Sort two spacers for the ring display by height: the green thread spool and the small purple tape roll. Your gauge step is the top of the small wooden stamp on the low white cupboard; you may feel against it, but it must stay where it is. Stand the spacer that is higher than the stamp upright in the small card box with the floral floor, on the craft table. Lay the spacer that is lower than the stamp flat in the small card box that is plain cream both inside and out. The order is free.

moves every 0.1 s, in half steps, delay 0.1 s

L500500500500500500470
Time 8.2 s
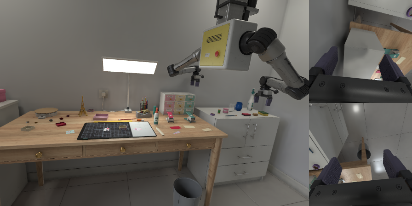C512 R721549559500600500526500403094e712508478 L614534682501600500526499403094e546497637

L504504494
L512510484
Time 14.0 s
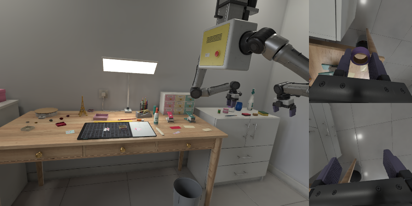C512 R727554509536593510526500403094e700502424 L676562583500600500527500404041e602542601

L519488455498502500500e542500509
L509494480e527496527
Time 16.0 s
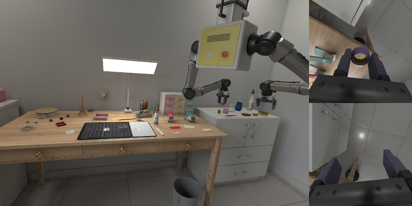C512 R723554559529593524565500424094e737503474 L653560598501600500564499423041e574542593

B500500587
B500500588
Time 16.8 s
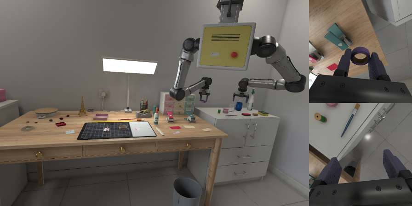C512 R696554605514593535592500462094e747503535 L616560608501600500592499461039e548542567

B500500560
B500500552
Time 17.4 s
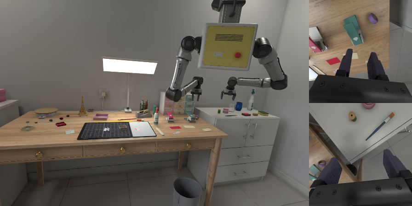C512 R683554616509593536597500475094e745503548 L603560608500600500597500474036e544542561

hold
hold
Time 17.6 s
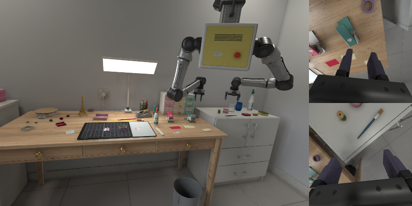C512 R687554614510593536596500473094e745502548 L607560607501600500596499473036e544542561

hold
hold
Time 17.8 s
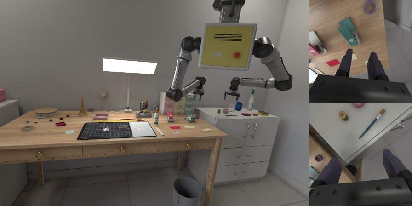C512 R685554615510593536596500473094e745503548 L605560607500600500596500473036e544542560

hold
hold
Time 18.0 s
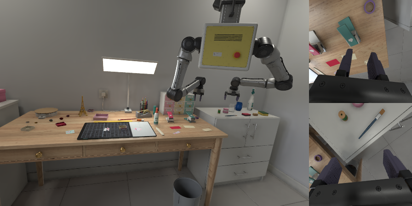C512 R686554615510593536596500473094e745502548 L606560607501600500596499473036e544542560

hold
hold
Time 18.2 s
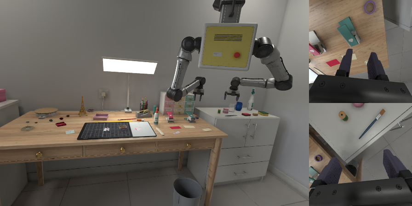C512 R686554615510593536596500473094e745502548 L606560607500600500596500473036e544542560

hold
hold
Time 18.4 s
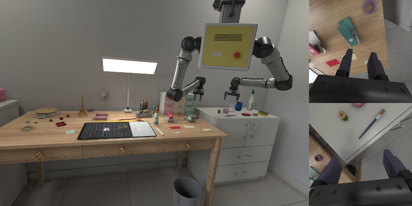C512 R686554615510593536596500473094e745502548 L606560607500600500596500473036e544542560

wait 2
R498502512500500500460 L504508508500500500528
R497506528500500500460 L510516516
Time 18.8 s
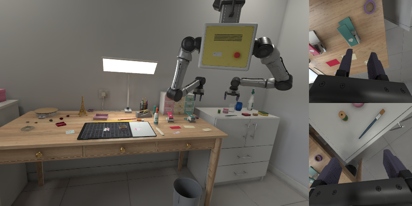C512 R686554615510593536596500473094e745503549 L606560607500600500596500473036e544542561

R492512556500498500460 L517532535
R490518580500498500461 L525548549
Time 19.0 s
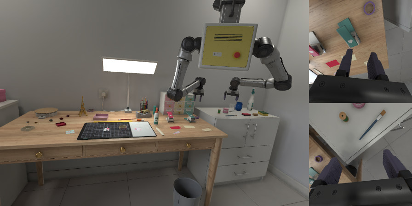C512 R685555618510593536596500473084e743504552 L607563609500600500596500473042e546542562

R487526598 L530562559
R487534602500498500500 L532570561
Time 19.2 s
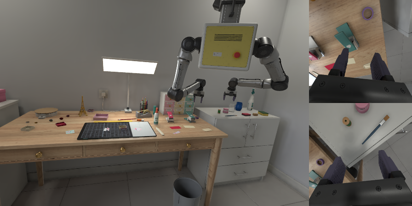C512 R684557627510593536597500474066e738505558 L610568615500600500596500473060e549542566

R487548598e446512564 L530580557
R487560588500498500500 L526586551
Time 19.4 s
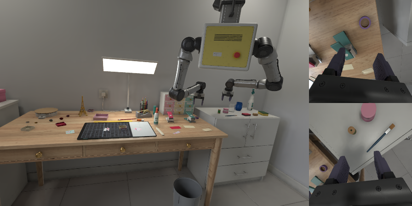C512 R683561638509593536597500475050e733507564 L613576621500600500596500473064e552542569

R490572566502498500500 L519584537
R493580538 L511578520
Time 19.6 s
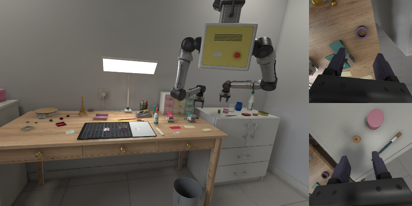C512 R681567647509593536597500475050e727509569 L616585626500600500596500473064e555541572

R498568514500498500500 L504560506500500500500
R500544502 L500540500
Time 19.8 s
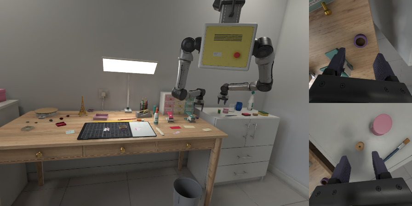C512 R681576650509593536597500476050e723511570 L617592628500600500596500473064e557541572

R502520500 L500518502
hold
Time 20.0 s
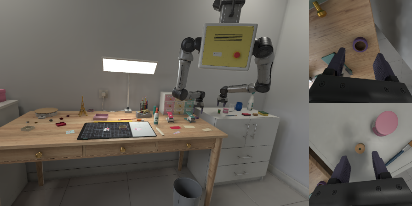C512 R681579650509593536597500476050e722512570 L617596628500600500596500473064e557541572

hold
hold
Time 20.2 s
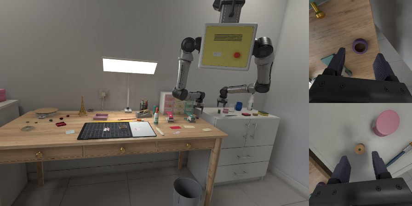C512 R681579650509593536597500476050e722512570 L617596628500600500596500473064e557541572

R500508504 L500510500
R500518508 L500524498
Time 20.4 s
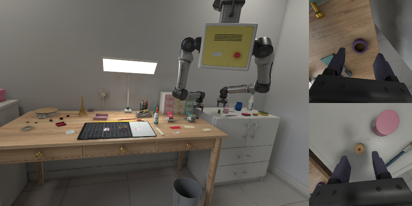C512 R681580650509593536597500476050e722512570 L617596628500600500596500473064e557541572

R500534514 L500540498
R501544518 L498546500502500502500
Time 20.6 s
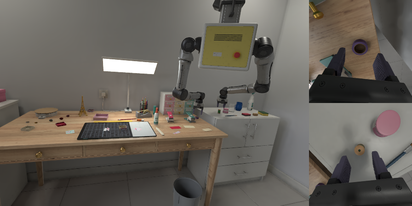C512 R681582651509593536597500476050e720513571 L617599628500600500596500473064e558541572

R503546518 L498540502
R504538516e478504515 L500526500
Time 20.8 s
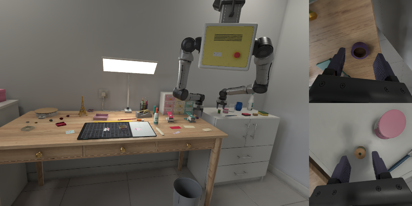C512 R681587653509593536597500476050e717515572 L616604628499600500596501473064e559541572

R504526512 L500512500
R502516510 L500504500
